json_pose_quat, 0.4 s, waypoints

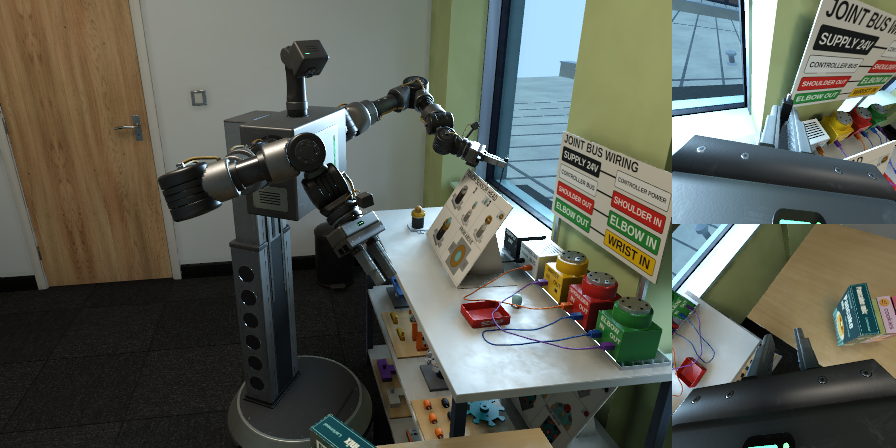R 521 -536 1134, 66 -17 -73, -25 -97 0, 29. L 613 386 1122, 95 8 -31, 8 -100 0, 12. Base. Camera 812 -1370 1601, -39 84 -38, 91 42 -2
{"right": {"position": [0.521, -0.536, 1.134], "rotation": [0.047, 0.922, -0.118, 0.366], "gripper": 0.029}, "left": {"position": [0.613, 0.386, 1.122], "rotation": [0.024, -0.809, -0.032, -0.586], "gripper": 0.012}, "base": [0.000, 0.000, 0.000]}

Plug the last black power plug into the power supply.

{"right": {"position": [0.524, -0.533, 1.134], "rotation": [0.049, 0.921, -0.122, 0.366]}, "left": {"position": [0.596, 0.413, 1.122], "rotation": [0.026, -0.809, -0.034, -0.586], "gripper": 0.000}, "base": [0.000, 0.000, -0.035]}
